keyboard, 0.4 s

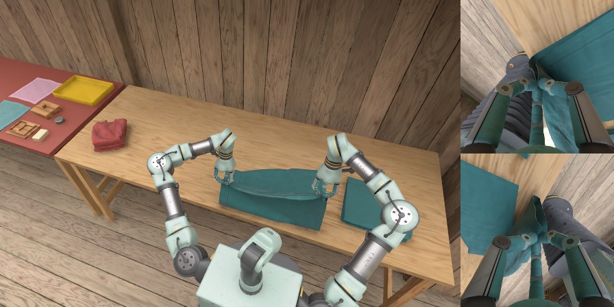R 335 950 649, -5 99 -13, -36 -14 -92, 0, tips 0 -8 143, 8 5 143, -6 1 142. L -56 1062 799, -7 98 -16, 36 17 92, 0, tips 0 11 144, 5 -4 142, -5 -3 142. Base. Camera 1226, -2 74 67, 100 3 0

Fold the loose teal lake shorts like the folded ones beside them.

R> d6 s27 e2 z20 L> d11 s15 e2 z20 B 18 3 1.5
